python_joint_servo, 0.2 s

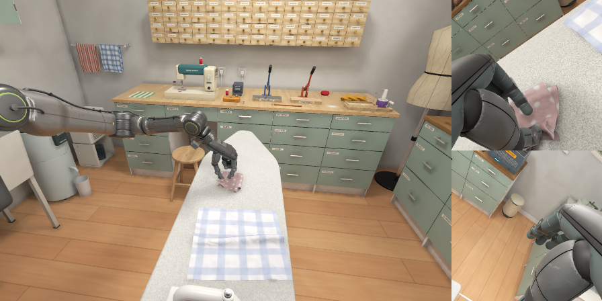R joints 121 7 36 13 -115 27, 709 44 1567, 0 0 -100, 100 0 0, 114, tips 18 -13 147, 25 124 148, 5 125 149, -15 125 145, -33 123 122. L joints 7 62 100 54 -65 17, 582 602 925, 0 0 -100, -100 -7 0, 8, tips 18 -37 148, 18 -74 149, 8 -52 88, -12 -48 79, -26 -46 71. Torso joints 772. Camera 686 -169 1469, -11 87 -48, 99 14 1
right.servo_j([2.108, 0.118, 0.624, 0.233, -2.010, 0.470])
right.gripper.move(0.114)
right.move_thumb(0.018, -0.013, 0.147)
right.move_index(0.025, 0.124, 0.148)
right.move_middle(0.005, 0.125, 0.149)
right.move_ring(-0.015, 0.125, 0.145)
right.move_little(-0.033, 0.123, 0.122)
left.servo_j([0.119, 1.086, 1.749, 0.935, -1.137, 0.292])
left.gripper.move(0.008)
left.move_thumb(0.018, -0.037, 0.148)
left.move_index(0.018, -0.074, 0.149)
left.move_middle(0.008, -0.052, 0.088)
left.move_ring(-0.012, -0.048, 0.079)
left.move_little(-0.026, -0.046, 0.071)
torso.move(0.772)

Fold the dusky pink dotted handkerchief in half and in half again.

left.servo_j([0.084, 1.171, 1.764, 1.007, -1.100, 0.310])
left.move_thumb(0.018, -0.038, 0.148)
left.move_ring(-0.012, -0.048, 0.078)
left.move_little(-0.025, -0.046, 0.071)
